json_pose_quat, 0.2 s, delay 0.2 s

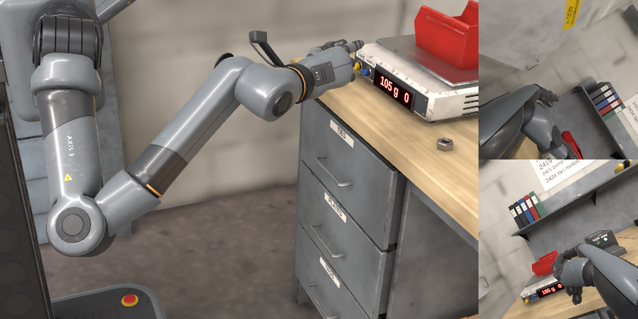R 519 -270 460, 43 85 -30, 89 -35 28, 0, tips 38 76 95, 29 106 123, 6 30 87, -11 25 90. L 478 351 542, 58 -79 17, -80 -60 -3, 96, tips 17 13 122, 29 -106 124, 6 -107 125, -18 -107 121. Camera 25 -1214 854, 28 82 -50, 95 -32 -1
{"right": {"position": [0.519, -0.270, 0.460], "rotation": [0.232, -0.617, -0.520, -0.544], "gripper": 0.000, "thumb": [0.038, 0.076, 0.095], "index": [0.029, 0.106, 0.123], "middle": [0.006, 0.030, 0.087], "ring": [-0.011, 0.025, 0.090]}, "left": {"position": [0.478, 0.351, 0.542], "rotation": [0.336, 0.569, -0.298, 0.688], "gripper": 0.096, "thumb": [0.017, 0.013, 0.122], "index": [0.029, -0.106, 0.124], "middle": [0.006, -0.107, 0.125], "ring": [-0.018, -0.107, 0.121]}}

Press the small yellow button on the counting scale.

{"right": {"position": [0.552, -0.201, 0.433], "rotation": [0.125, -0.627, -0.606, -0.474], "middle": [0.006, 0.030, 0.079], "ring": [-0.011, 0.024, 0.081]}}
